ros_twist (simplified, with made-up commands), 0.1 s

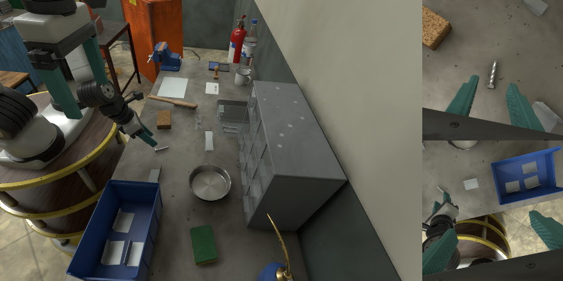R 440 -264 406, 0 0 -100, 0 -100 0, 110. L 469 -66 81, 39 23 -89, 51 -86 0, 44. Camera 677 -599 642, 3 70 -71, 100 3 8

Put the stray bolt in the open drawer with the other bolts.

right_twist: {linear: {x: 0.000, y: 0.000, z: 0.000}, angular: {x: 0.00, y: 0.00, z: 0.00}}
right_gripper: {position: 0.110}
left_twist: {linear: {x: 0.022, y: 0.016, z: -0.060}, angular: {x: 0.00, y: 0.00, z: 0.00}}
left_gripper: {position: 0.044}
